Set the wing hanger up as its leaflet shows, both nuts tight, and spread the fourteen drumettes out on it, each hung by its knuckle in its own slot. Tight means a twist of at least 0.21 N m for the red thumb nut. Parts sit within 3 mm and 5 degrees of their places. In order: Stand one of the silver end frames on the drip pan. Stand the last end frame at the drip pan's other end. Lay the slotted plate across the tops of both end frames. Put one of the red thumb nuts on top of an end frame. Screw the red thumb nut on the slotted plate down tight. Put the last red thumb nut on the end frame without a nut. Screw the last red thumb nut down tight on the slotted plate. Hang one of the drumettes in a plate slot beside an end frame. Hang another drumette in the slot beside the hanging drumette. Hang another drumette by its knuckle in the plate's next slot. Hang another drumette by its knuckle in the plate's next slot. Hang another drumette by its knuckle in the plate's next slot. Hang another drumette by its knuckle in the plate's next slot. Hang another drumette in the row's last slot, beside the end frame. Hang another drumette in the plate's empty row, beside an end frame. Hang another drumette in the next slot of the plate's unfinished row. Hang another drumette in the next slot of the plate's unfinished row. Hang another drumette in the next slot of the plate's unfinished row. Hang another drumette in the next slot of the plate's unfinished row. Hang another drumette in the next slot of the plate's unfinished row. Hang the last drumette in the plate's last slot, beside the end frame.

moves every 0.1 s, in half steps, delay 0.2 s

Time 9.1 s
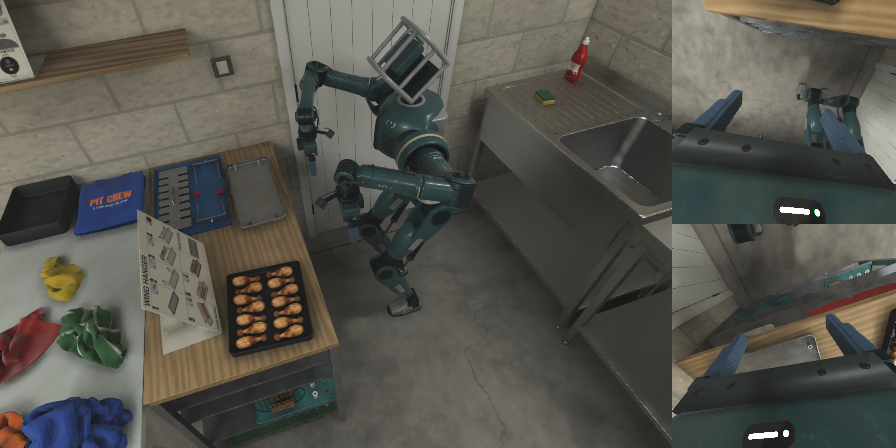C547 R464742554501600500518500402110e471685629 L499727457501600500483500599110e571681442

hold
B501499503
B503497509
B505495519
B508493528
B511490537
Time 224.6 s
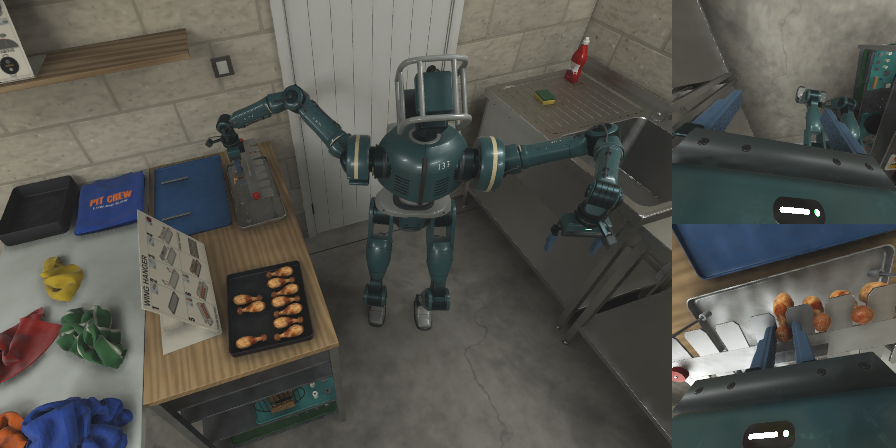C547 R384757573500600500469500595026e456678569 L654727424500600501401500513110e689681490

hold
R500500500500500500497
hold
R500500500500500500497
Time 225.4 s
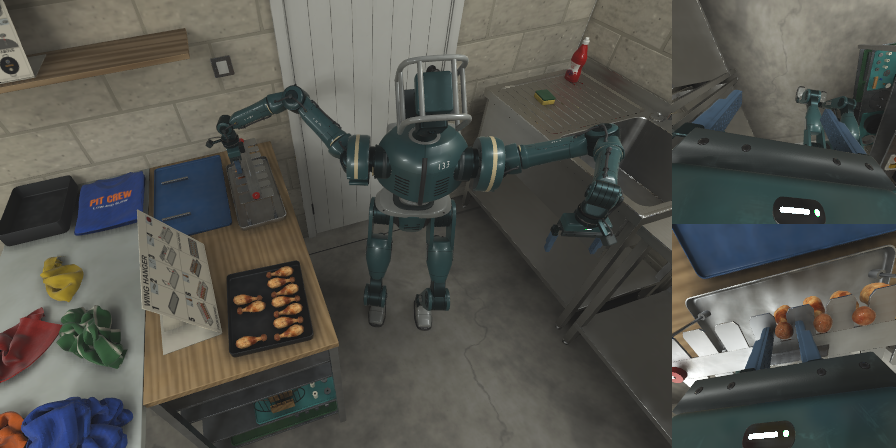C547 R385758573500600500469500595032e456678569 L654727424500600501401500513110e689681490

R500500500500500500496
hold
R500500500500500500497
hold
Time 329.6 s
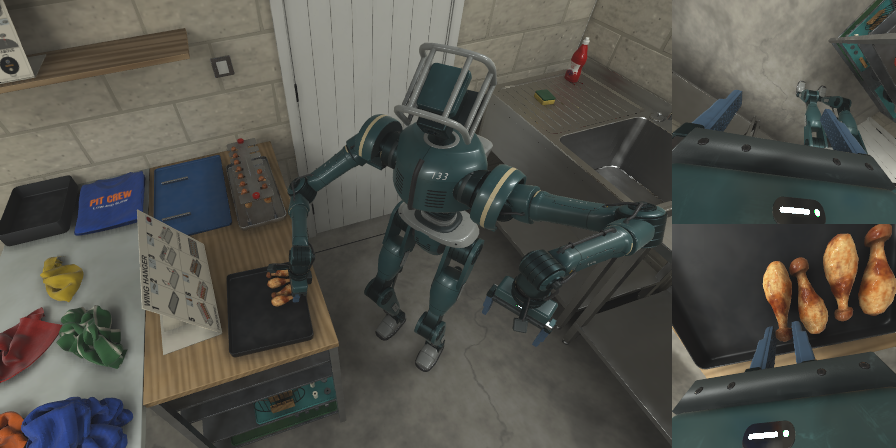C547 R449782431480598496480500598023e456731508 L587709358501600500427500569110e654663390

R473410543501498497500
R488424582503496492500
R497450612503494492500
R499474624503494492500
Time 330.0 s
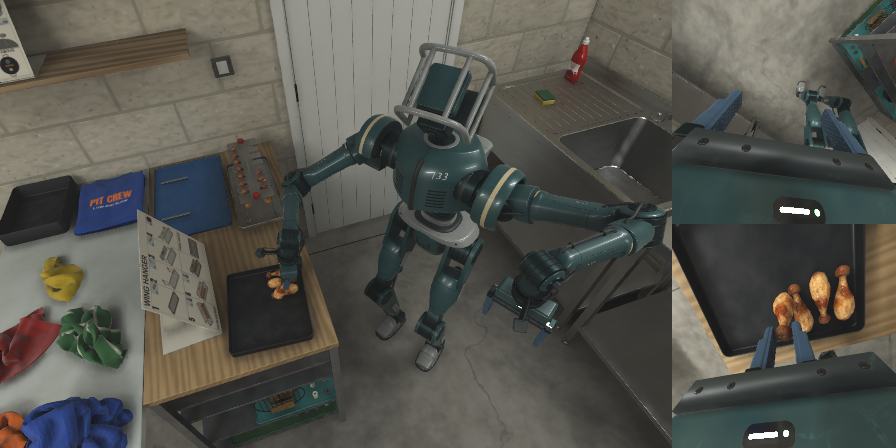C547 R443763436481598496479500598023e451723515 L587709358501600501427500569110e654663390

R500490631504496491500
R500498631503496489500
R500500631504494491500
R500500631504494491500
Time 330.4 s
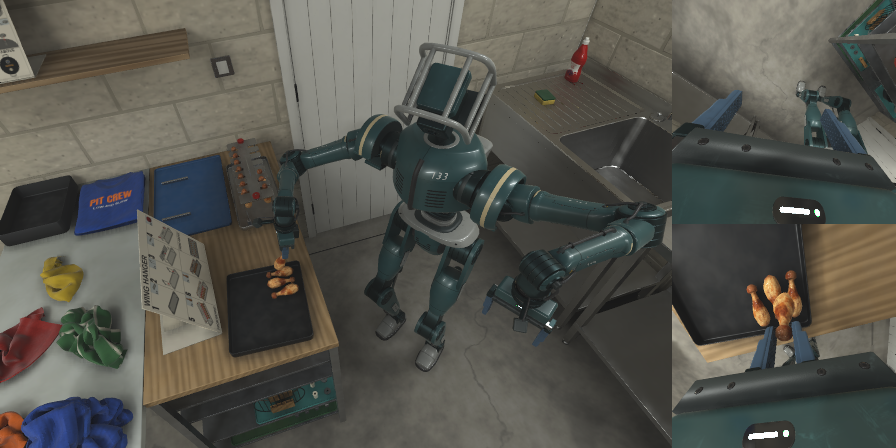C547 R443757462487599497476500597023e451717541 L587709358501600501427500569110e654663390

R501500630503496492500
R501500630503496492500
R501498630503496492500
R499498629502494490500
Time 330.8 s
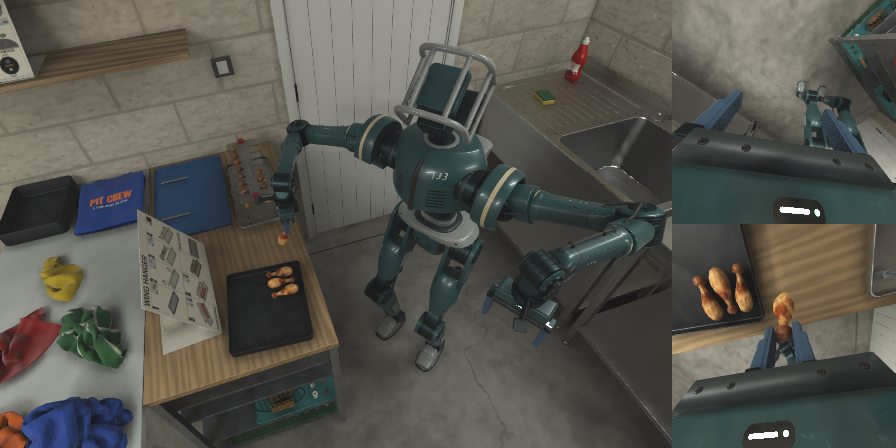C547 R443757490493600498472500596023e461697568 L587709358501600500427500569110e654663390

R494498629503496492500e579380554
R488498630504498494500e576406538
R478498628e568430528
R470498626e560448521
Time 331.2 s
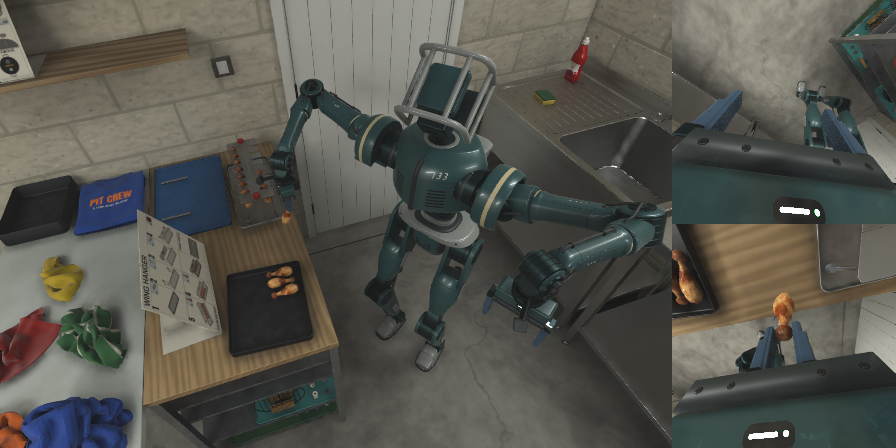C547 R442757518499600499469500595023e477671581 L587709358501600500427500569110e654663390

R464498622e549468517
R459498622
R457498623
R459498622500500500500
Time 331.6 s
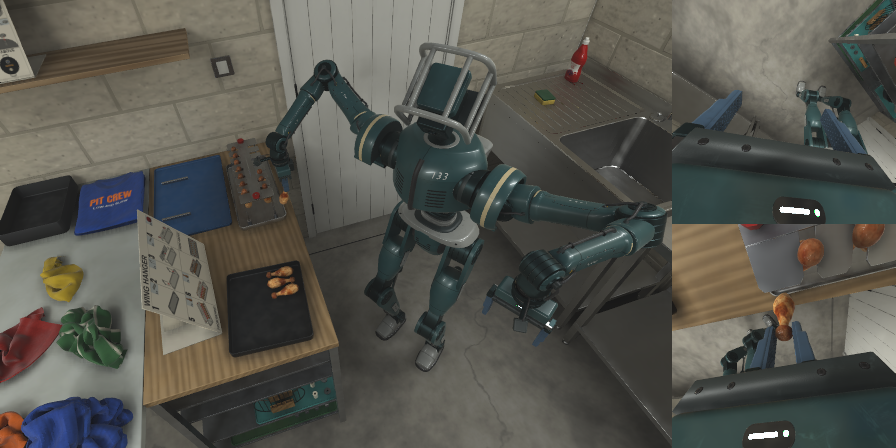C547 R435757545500600500469500595023e488664585 L587709358501600500427500569110e654663390

R463498611
R463498600
R462498580
R462500562
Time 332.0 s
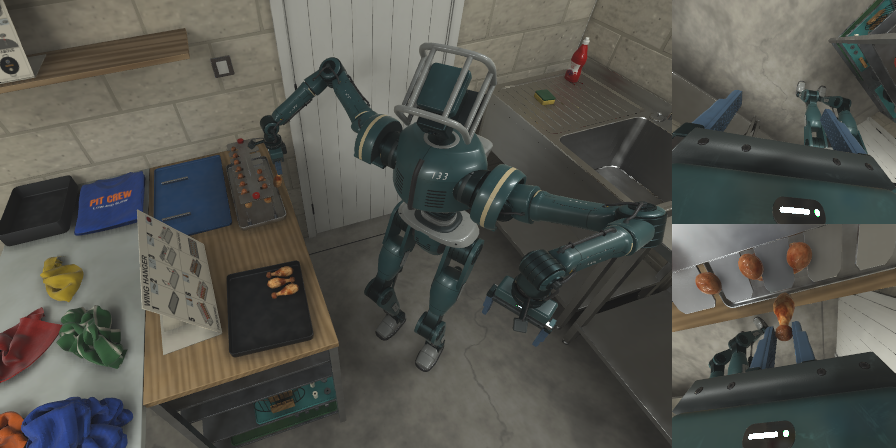C547 R426757570500600499469501595023e490665586 L587709358501600500427500569110e654663390

R466500544
R472500528
R485498514
hold
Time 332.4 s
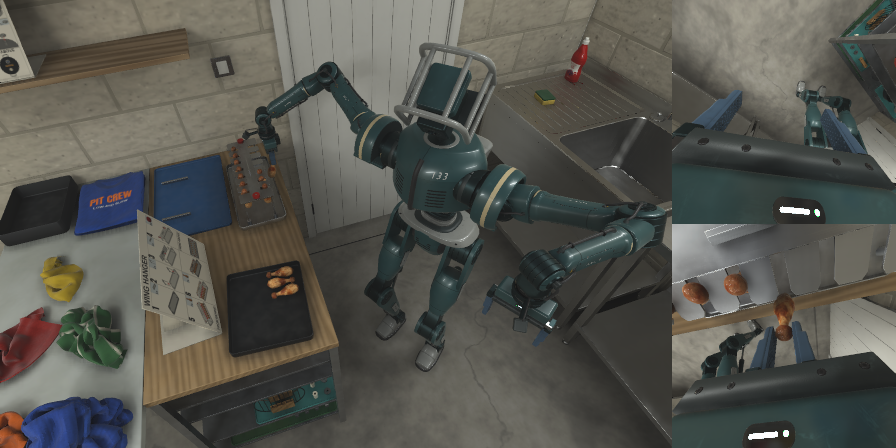C547 R419757583500600500469500595023e486669586 L587709358501600500427500569110e654663390

hold
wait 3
R500500500
hold
hold
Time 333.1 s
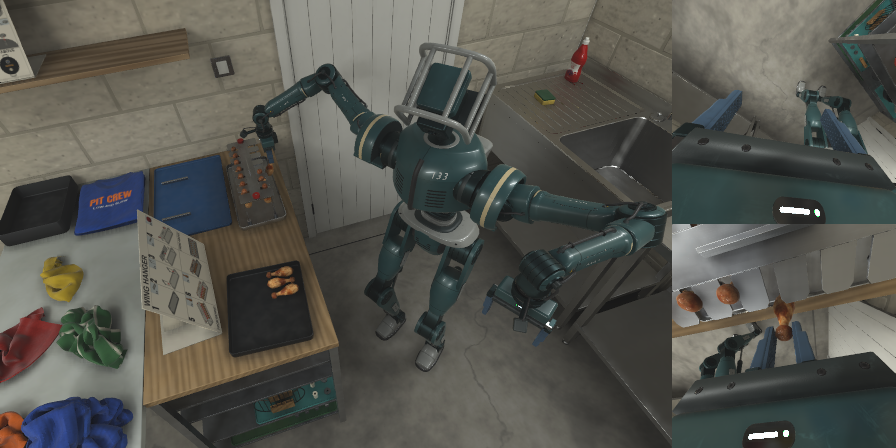C547 R418756584500600500469500595023e486669586 L587709358501600500427500569110e654663390

R488500495
R474500489
R463502485
R459502485
R459502485
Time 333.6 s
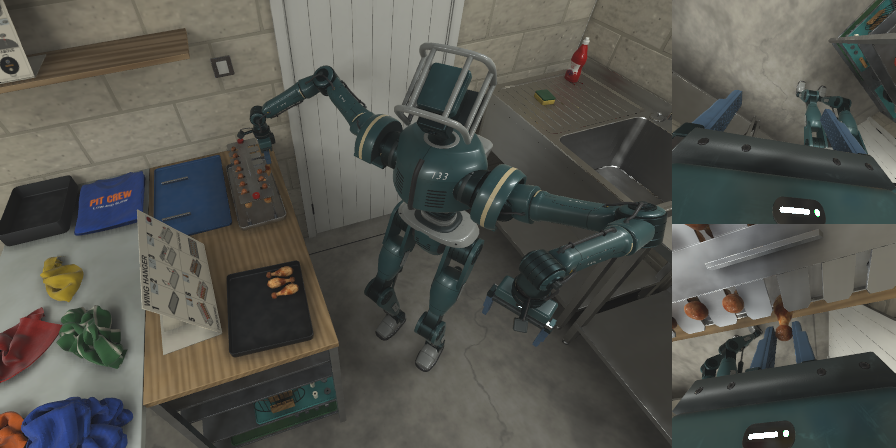C547 R413757582500600500469500595023e482672584 L587709358501600500427500569110e654663390

R461500486
R468500490
R477500494
R487506497
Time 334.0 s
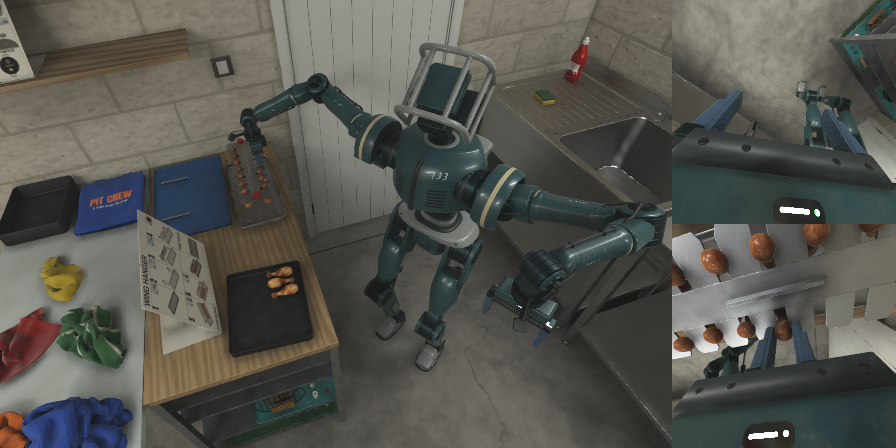C547 R404757579500600500469500595023e476677582 L587709358501600500427500569110e654663390

R496510497
R500508500
R502506499500500500514
R502506499499500498508
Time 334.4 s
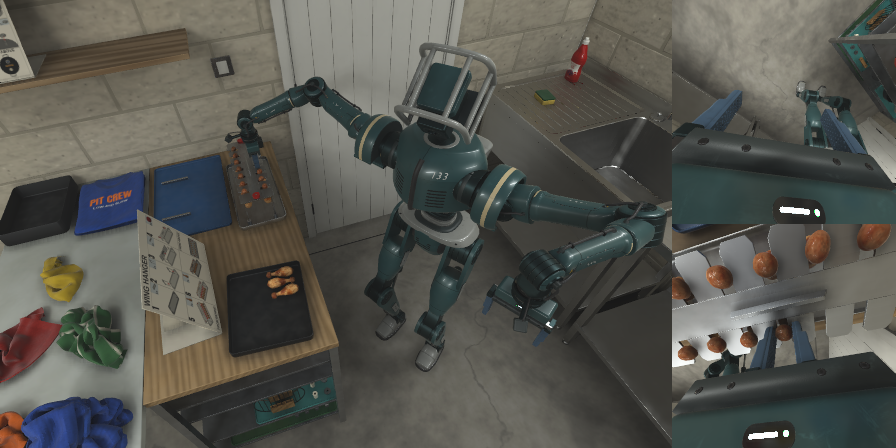C547 R403758579499600500469500595023e474678581 L587709358501600500427500569110e654663390

hold
R500500500
hold
hold
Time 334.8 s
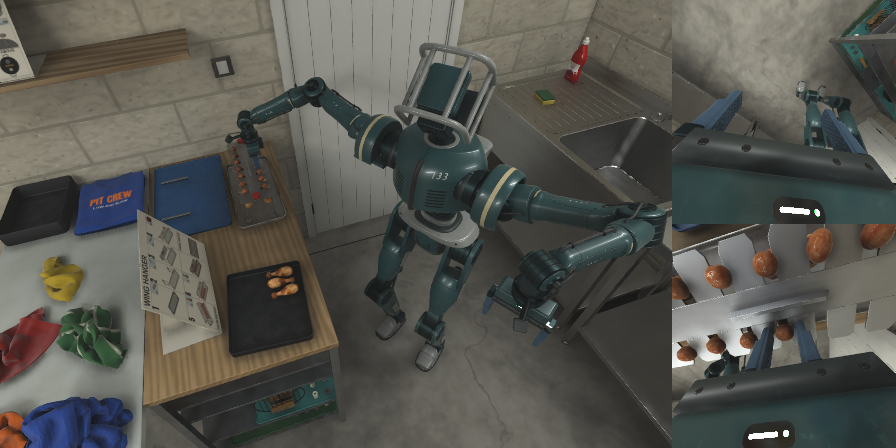C547 R403758578500600500469500595031e474679581 L587709358501600500427500569110e654663390

hold
hold
R500500500500500500497
hold
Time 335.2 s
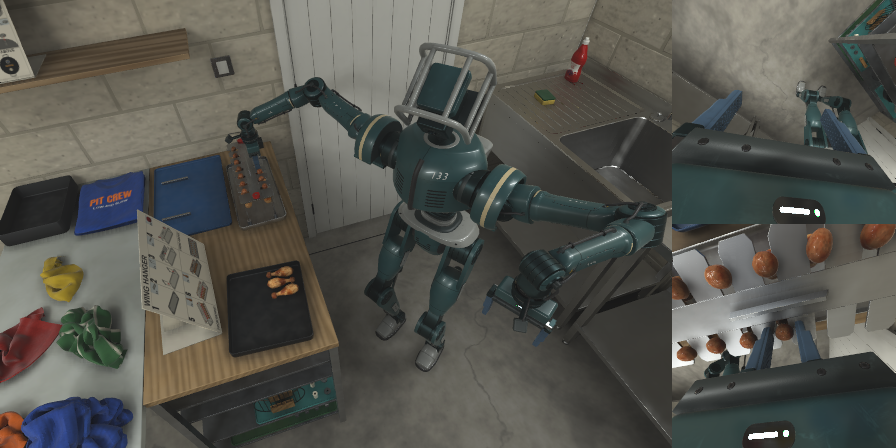C547 R403758578500600500469500595031e474679581 L587709358501600500427500569110e654663390

R500500500500500500497
hold
R500500500500500500497
hold
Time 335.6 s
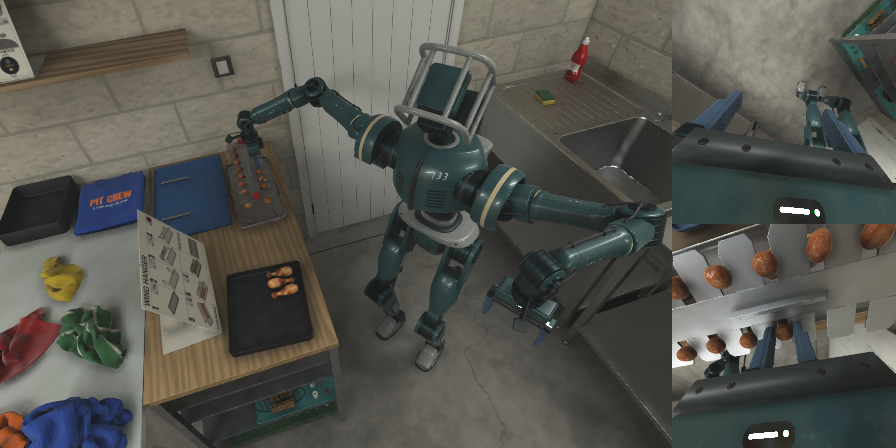C547 R403758579500600500469500595025e474679581 L587709358501600500427500569110e654663390

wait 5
R503500501
R505500502
hold
R500500500500500500508
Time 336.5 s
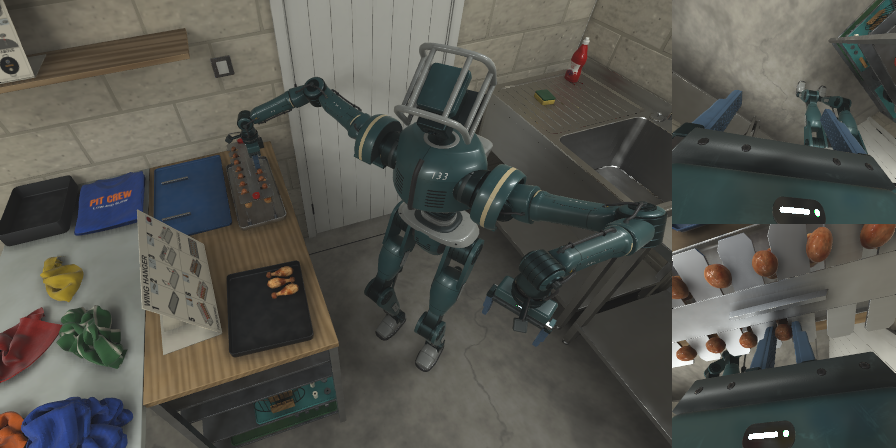C547 R404758579500600500469500595023e475678581 L587709358501600500427500569110e654663390

hold
hold
hold
hold
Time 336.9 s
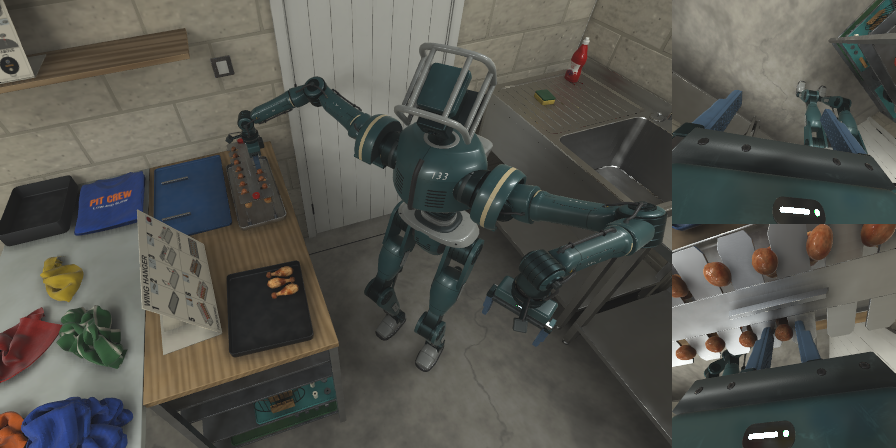C547 R404758579500600500469500595031e475678581 L587709358501600500427500569110e654663390

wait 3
R506482504e511496508
R512466501
R518458482
R524462454
R527470425
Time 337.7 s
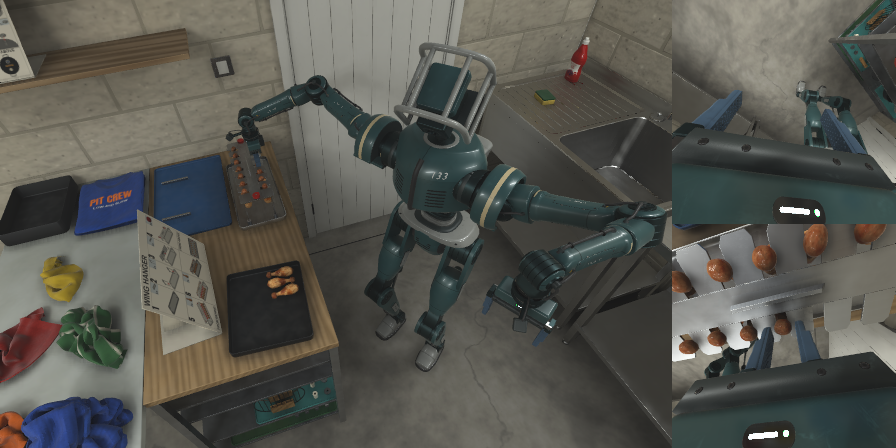C547 R405754578500600500469500595031e478676583 L587709358501600500427500569110e654663390

R528482400
R528490384500498500500
R527494378e488508495
R526500376e477522490
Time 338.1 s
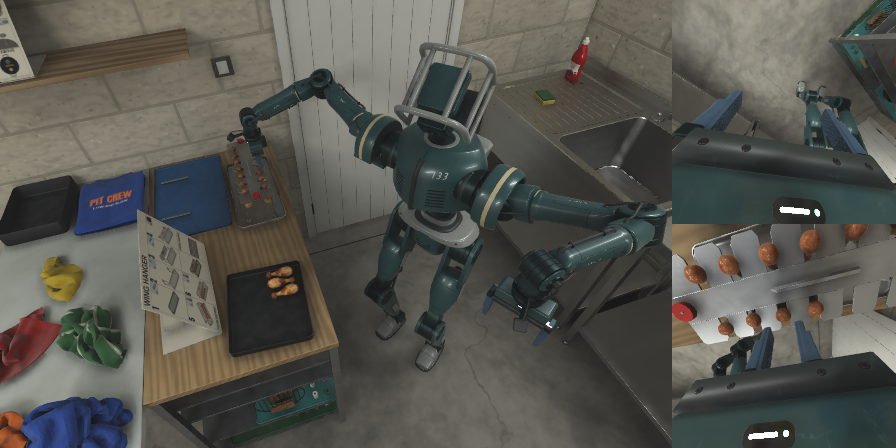C547 R411748561500600500469500595031e480672583 L587709358501600500427500569110e654663390

R526504376e467530483
R526512376
R524516375
R522522376500500500500
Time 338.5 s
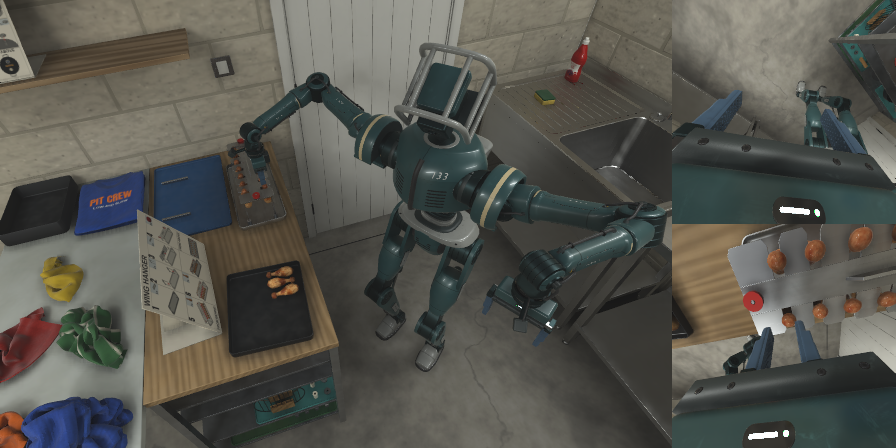C547 R417748534500600500468500595031e473678579 L587709358501600500427500569110e654663390

R522524376
R520528377
R517532376
R518536378e455586413
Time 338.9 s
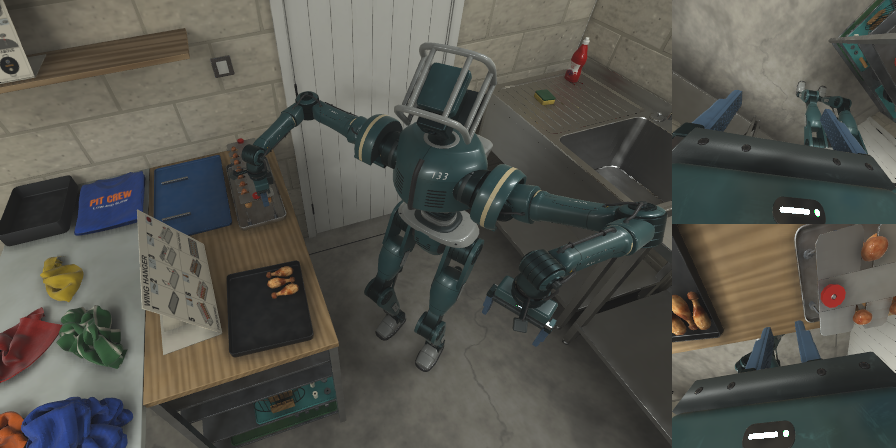C547 R422753507500600500468500595031e461696569 L587709358501600500427500569110e654663390

R518538378e463578402
R517540379e471570396
R515546380e479560394
R514548383
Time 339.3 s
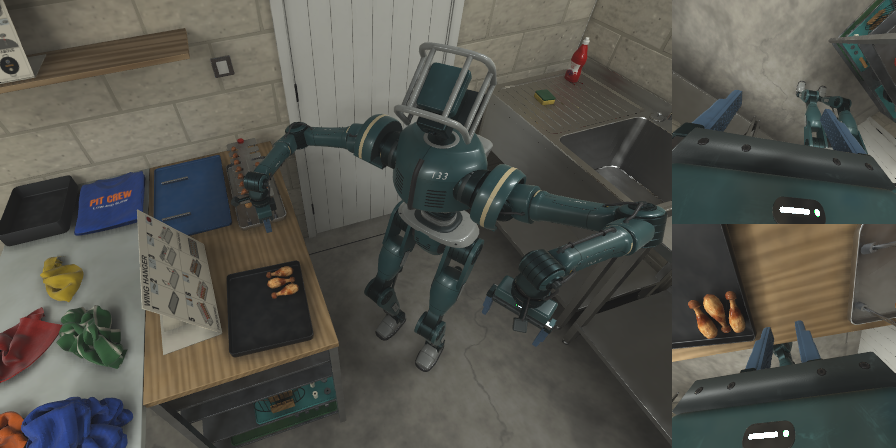C547 R426761481500600500468500595031e453714548 L587709358501600500427500569110e654663390

R515550384
R512548393498498501500
R511546402
R508540419
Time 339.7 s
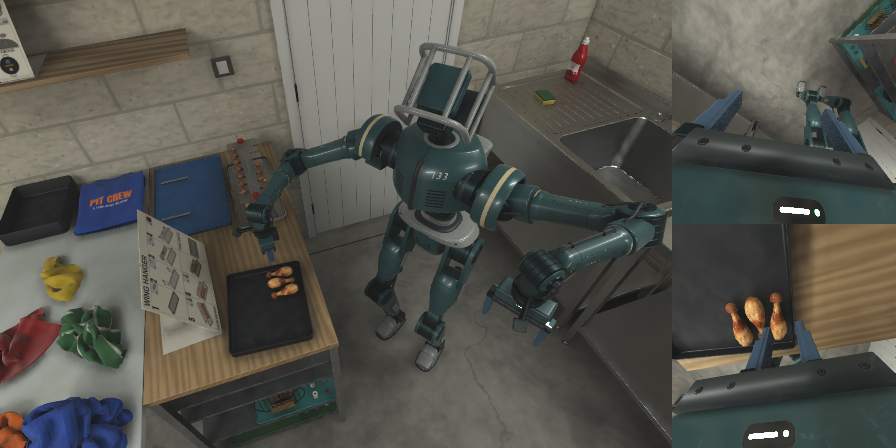C547 R429771456500600500468500595031e451723525 L587709358501600500427500569110e654663390

R506534434
R504524451
R503518467500500500500
R500510482
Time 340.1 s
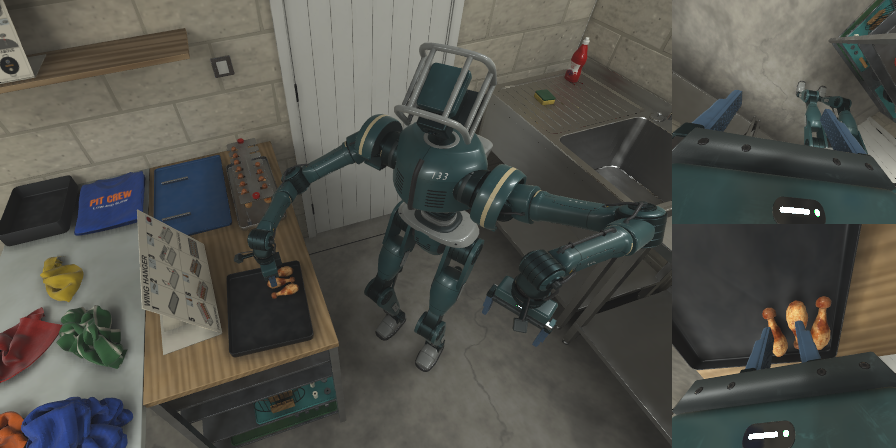C547 R431779439500600500467500594031e453726510 L587709358501600500427500569110e654663390

hold
hold
hold
hold
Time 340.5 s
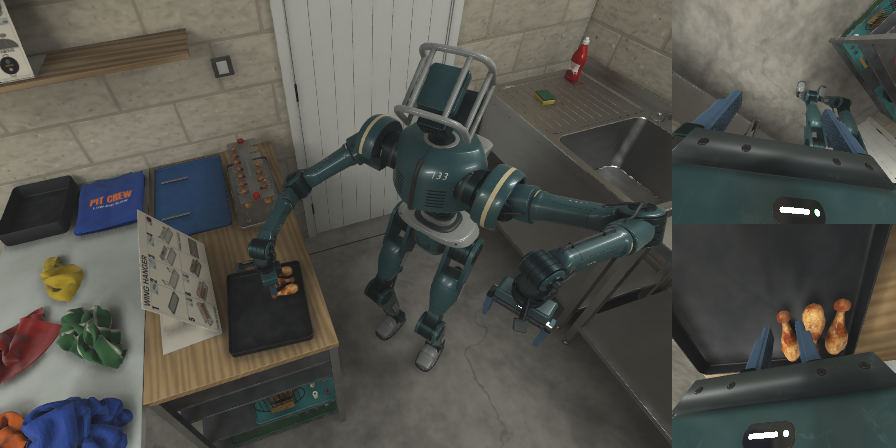C547 R431781436500600500467500594031e454727507 L587709358501600500427500569110e654663390

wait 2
R500520500
R497538499500498500500
R499544498
R500540500
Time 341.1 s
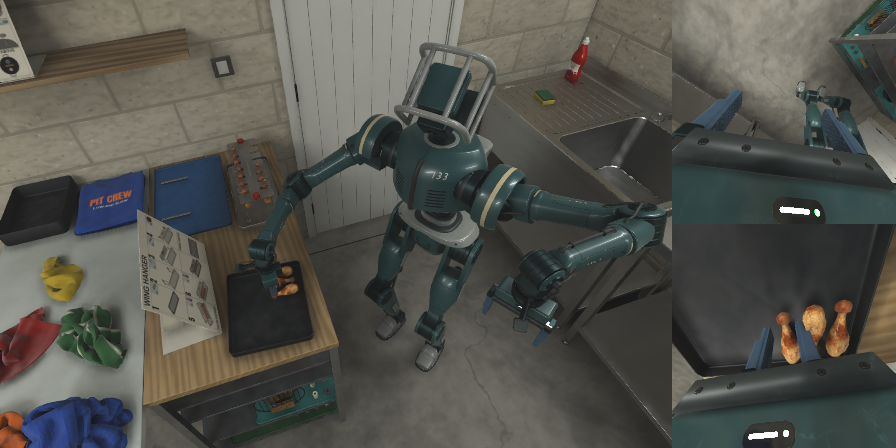C547 R431785436500600500466500594031e455728507 L587709358501600500427500569110e654663390

R500532500
R500522500
R500512500
hold
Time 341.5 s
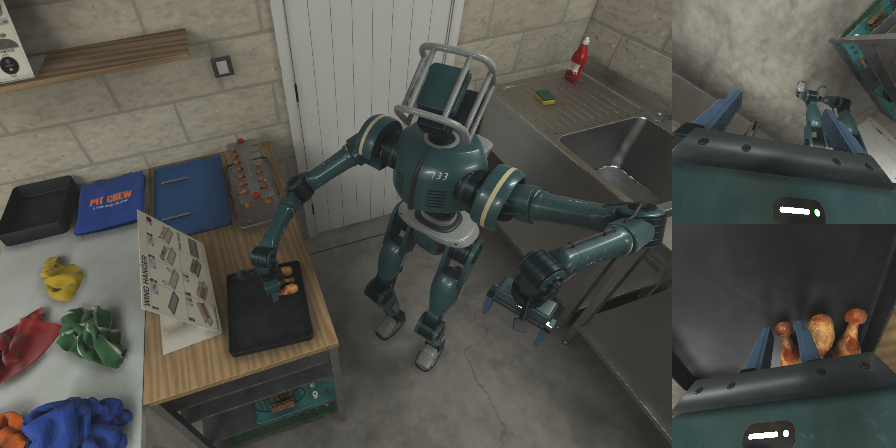C547 R431791436500600500466500594031e456730506 L587709358501600500427500569110e654663390

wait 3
R500500500500500500497
R500500500500500500496
hold
R500500500500500500497
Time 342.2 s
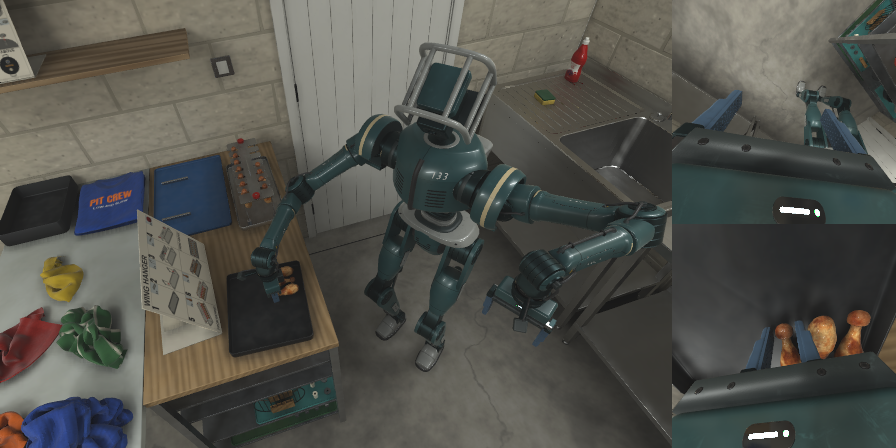C547 R431792436500600500466500594027e456730506 L587709358501600500427500569110e654663390

hold
R500500500500500500497
hold
hold
hold
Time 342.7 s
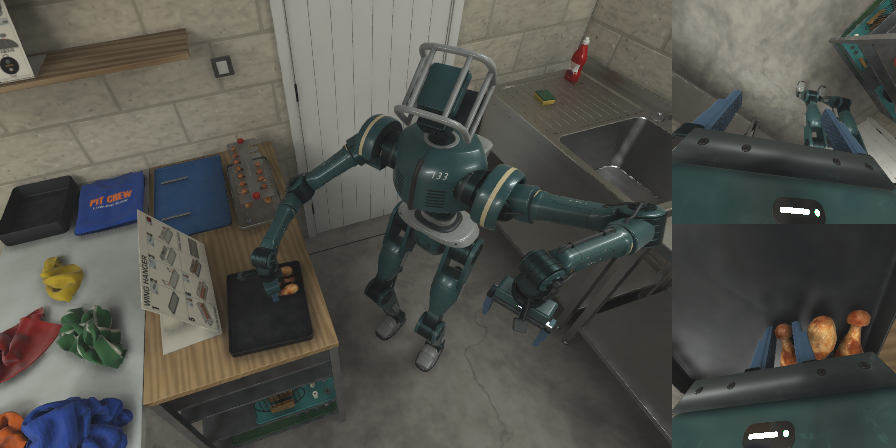C547 R431792436500600500466500594023e456730506 L587709358501600500427500569110e654663390

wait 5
R503482501
R505460502
R508440503
R515426508500500500496
R527410513500500500509
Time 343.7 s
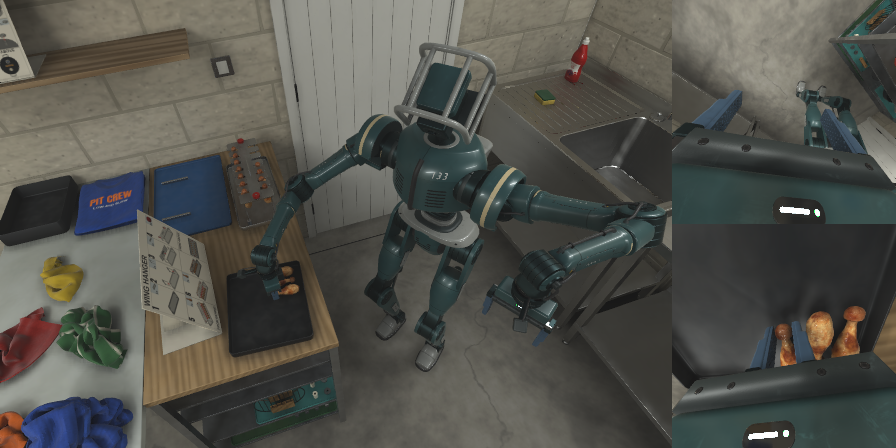C547 R432787436500600500466500594023e455728508 L587709358501600500427500569110e654663390

R534402527500500500500
R527408558499500503497
R514422589498500505509
R507450615498502505500e490460620
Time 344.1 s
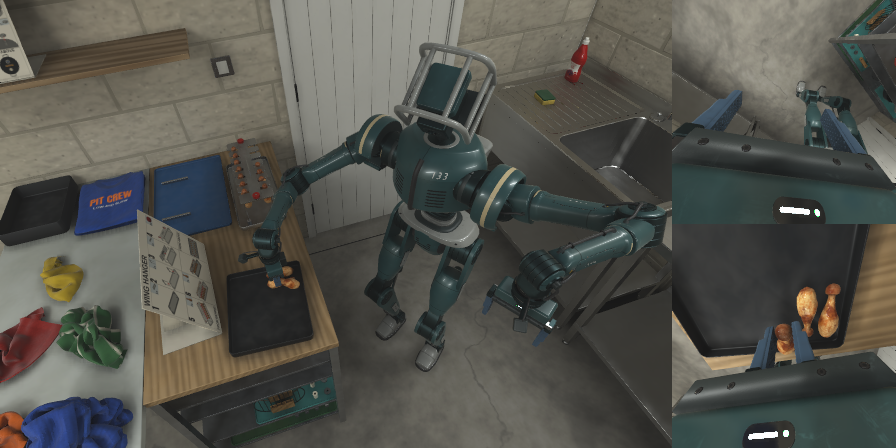C547 R437767441499600499466500594023e451723517 L587709358501600500427500569110e654663390

R507472627499502507497e501454634
R509490632499500507509
R509498631498500505500
R508500633498502505500
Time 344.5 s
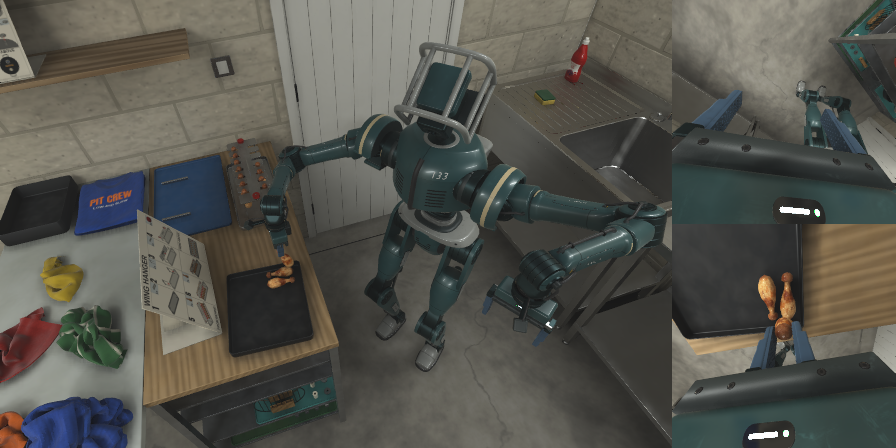C547 R439757465493600497467500594022e451714544 L587709358501600500427500569110e654663390

R505500632497502508500
R507498631497500508500
R507498631499500507500
R504498631499500507500
